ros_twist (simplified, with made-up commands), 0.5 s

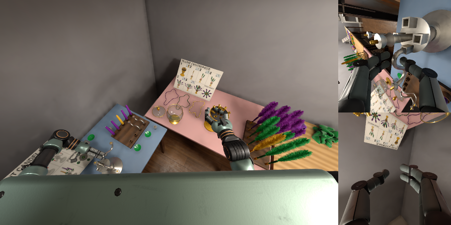R 451 -242 1177, 97 8 -25, -12 98 -17, 23, tips 0 -20 145, 12 20 147, -12 20 147. L 276 402 959, -25 -70 -67, 27 62 -74, 21, tips 0 20 145, 12 -18 146, -12 -18 147. Base. Camera 121 0 1683, 54 -1 -84, -2 -100 0

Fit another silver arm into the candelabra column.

right_twist: {linear: {x: 0.000, y: 0.000, z: 0.000}, angular: {x: 0.00, y: 0.00, z: 0.00}}
right_gripper: {position: 0.024}
right_thumb: {thumb_x: 0.000, thumb_y: 0.000, thumb_z: 0.000}
right_index: {index_x: 0.000, index_y: 0.000, index_z: 0.000}
right_middle: {middle_x: 0.000, middle_y: 0.000, middle_z: 0.000}
left_twist: {linear: {x: 0.014, y: 0.035, z: 0.033}, angular: {x: 0.00, y: 0.02, z: 0.02}}
left_gripper: {position: 0.024}
left_thumb: {thumb_x: 0.000, thumb_y: 0.000, thumb_z: 0.000}
left_index: {index_x: 0.000, index_y: 0.000, index_z: 0.000}
left_middle: {middle_x: 0.000, middle_y: 0.000, middle_z: 0.000}
cmd_vel: {linear: {x: 0.000, y: 0.000}, angular: {z: 0.000}}
